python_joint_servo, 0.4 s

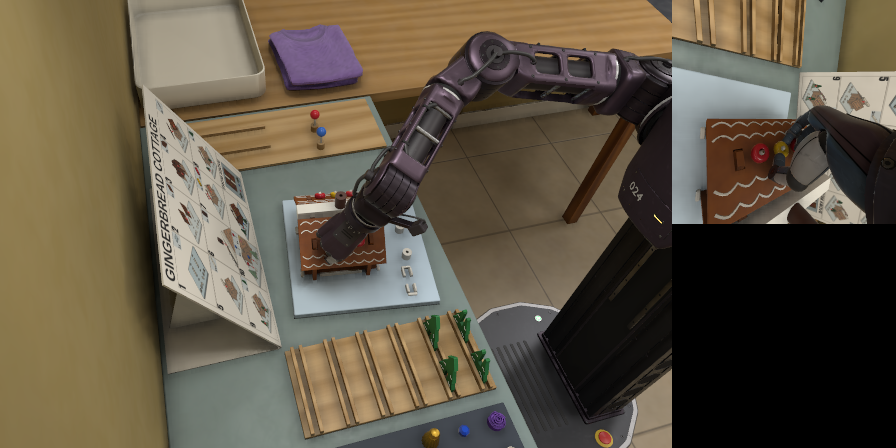R joints 103 15 -120 66 85 -68 9, 617 -116 957, -11 -62 -78, 77 44 -46, 7, tips 15 25 90, 15 52 92, 6 37 55, -9 34 49, -18 34 44. Torso joints 653. Base. Camera 818 435 1750, -20 -58 -79, -96 26 5
arm.servo_j([1.793, 0.255, -2.090, 1.157, 1.487, -1.180, 0.156])
arm.gripper.move(0.007)
arm.move_thumb(0.015, 0.025, 0.090)
arm.move_index(0.015, 0.052, 0.092)
arm.move_middle(0.006, 0.037, 0.055)
arm.move_ring(-0.009, 0.034, 0.049)
arm.move_little(-0.018, 0.034, 0.044)
torso.move(0.653)
base.move(0.000, 0.000, 0.000)

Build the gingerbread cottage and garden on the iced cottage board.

arm.servo_j([1.791, 0.255, -2.090, 1.155, 1.487, -1.180, 0.154])
arm.gripper.move(0.014)
arm.move_thumb(0.015, 0.019, 0.092)
arm.move_index(0.014, 0.056, 0.092)
arm.move_little(-0.018, 0.033, 0.044)
